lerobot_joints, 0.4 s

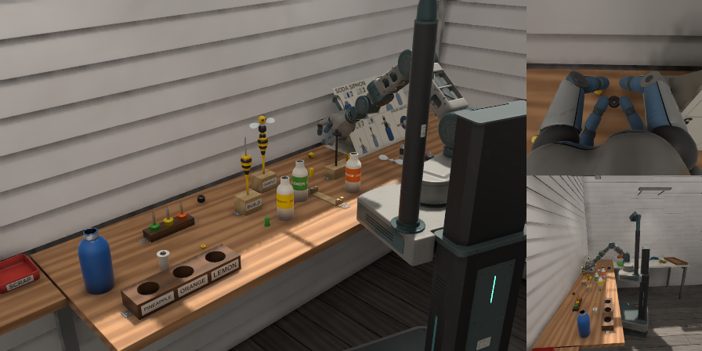R joints 69 -76 45 93 -9 -8 126, 731 -21 99, 72 26 -64, -19 -82 -54, 32, tips 0 -25 158, 25 0 158, 0 26 158, -27 0 158. Torso joints 588. Base. Camera -1090 977 859, 85 -34 -41, -38 -92 -3
{"j1.pos": 68.7, "j2.pos": -76.1, "j3.pos": 45.5, "j4.pos": 93.1, "j5.pos": -9.4, "j6.pos": -7.7, "j7.pos": 125.5, "grip.pos": 20, "thumb_x.pos": 0.0, "thumb_y.pos": -25.1, "thumb_z.pos": 157.7, "index_x.pos": 25.4, "index_y.pos": 0.0, "index_z.pos": 157.5, "middle_x.pos": 0.0, "middle_y.pos": 26.0, "middle_z.pos": 158.0, "ring_x.pos": -26.9, "ring_y.pos": 0.0, "ring_z.pos": 157.8, "t1.pos": 587.8, "forward.pos": 0.0, "left.pos": 0.0, "turn_left.pos": 0.0}

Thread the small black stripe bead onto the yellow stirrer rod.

{"j1.pos": 70.3, "j2.pos": -76.3, "j3.pos": 34.5, "j4.pos": 89.7, "j5.pos": -13.6, "j6.pos": 7.0, "j7.pos": 124.8, "grip.pos": 18, "thumb_x.pos": 0.0, "thumb_y.pos": -25.3, "thumb_z.pos": 157.8, "index_x.pos": 25.7, "index_y.pos": 0.0, "index_z.pos": 157.7, "middle_x.pos": 0.0, "middle_y.pos": 23.0, "middle_z.pos": 156.0, "ring_x.pos": -22.9, "ring_y.pos": 0.0, "ring_z.pos": 156.8, "t1.pos": 586.9, "forward.pos": 0.2, "left.pos": 0.0, "turn_left.pos": 0.0}
